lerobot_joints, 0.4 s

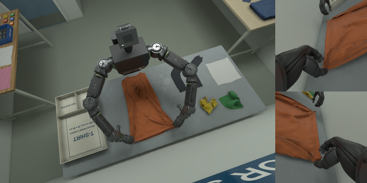R joints 78 41 -91 65 112 -49 -45, 628 -209 74, -1 0 -100, 53 85 0, 32, tips 13 17 105, 17 62 105, 3 62 105, -11 62 102, -23 64 92. L joints 82 42 -99 69 114 -44 -41, 624 205 75, 0 0 -100, -57 82 0, 27, tips 13 -20 104, 18 -60 105, 3 -60 105, -10 -60 102, -23 -62 92. Torso joints 708. Base. Camera 672 -73 1187, -35 4 -93, 30 95 -7
{"right_j1.pos": 78.0, "right_j2.pos": 41.3, "right_j3.pos": -91.1, "right_j4.pos": 65.5, "right_j5.pos": 111.6, "right_j6.pos": -49.1, "right_j7.pos": -45.4, "right_grip.pos": 40, "right_thumb_x.pos": 12.6, "right_thumb_y.pos": 17.2, "right_thumb_z.pos": 104.6, "right_index_x.pos": 17.4, "right_index_y.pos": 62.0, "right_index_z.pos": 105.0, "right_middle_x.pos": 3.3, "right_middle_y.pos": 62.0, "right_middle_z.pos": 104.9, "right_ring_x.pos": -10.5, "right_ring_y.pos": 61.9, "right_ring_z.pos": 101.9, "right_little_x.pos": -22.8, "right_little_y.pos": 64.0, "right_little_z.pos": 91.6, "left_j1.pos": 82.1, "left_j2.pos": 42.4, "left_j3.pos": -98.6, "left_j4.pos": 69.2, "left_j5.pos": 113.8, "left_j6.pos": -43.7, "left_j7.pos": -41.1, "left_grip.pos": 34, "left_thumb_x.pos": 12.9, "left_thumb_y.pos": -20.0, "left_thumb_z.pos": 104.1, "left_index_x.pos": 17.7, "left_index_y.pos": -59.6, "left_index_z.pos": 105.3, "left_middle_x.pos": 3.5, "left_middle_y.pos": -59.6, "left_middle_z.pos": 105.4, "left_ring_x.pos": -10.3, "left_ring_y.pos": -60.2, "left_ring_z.pos": 102.1, "left_little_x.pos": -23.4, "left_little_y.pos": -62.1, "left_little_z.pos": 91.7, "t1.pos": 708.1, "forward.pos": 0.0, "left.pos": 0.0, "turn_left.pos": 0.0}

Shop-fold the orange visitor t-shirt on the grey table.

{"right_j1.pos": 73.6, "right_j2.pos": 33.8, "right_j3.pos": -85.9, "right_j4.pos": 51.1, "right_j5.pos": 117.2, "right_j6.pos": -58.9, "right_j7.pos": -67.7, "right_grip.pos": 40, "right_thumb_x.pos": 12.7, "right_thumb_y.pos": 16.9, "right_thumb_z.pos": 103.9, "right_index_x.pos": 17.4, "right_index_y.pos": 61.2, "right_index_z.pos": 104.9, "right_middle_x.pos": 3.3, "right_middle_y.pos": 62.2, "right_middle_z.pos": 104.9, "right_ring_x.pos": -10.1, "right_ring_y.pos": 62.3, "right_ring_z.pos": 102.4, "right_little_x.pos": -22.6, "right_little_y.pos": 63.9, "right_little_z.pos": 91.6, "left_j1.pos": 76.5, "left_j2.pos": 36.3, "left_j3.pos": -93.0, "left_j4.pos": 57.9, "left_j5.pos": 119.2, "left_j6.pos": -51.8, "left_j7.pos": -60.7, "left_grip.pos": 34, "left_thumb_x.pos": 13.0, "left_thumb_y.pos": -19.3, "left_thumb_z.pos": 104.2, "left_index_x.pos": 17.7, "left_index_y.pos": -59.1, "left_index_z.pos": 104.9, "left_middle_x.pos": 3.5, "left_middle_y.pos": -59.1, "left_middle_z.pos": 104.9, "left_ring_x.pos": -10.3, "left_ring_y.pos": -59.8, "left_ring_z.pos": 102.1, "left_little_x.pos": -23.3, "left_little_y.pos": -61.7, "left_little_z.pos": 91.8, "t1.pos": 708.1, "forward.pos": 0.0, "left.pos": 0.0, "turn_left.pos": 0.0}
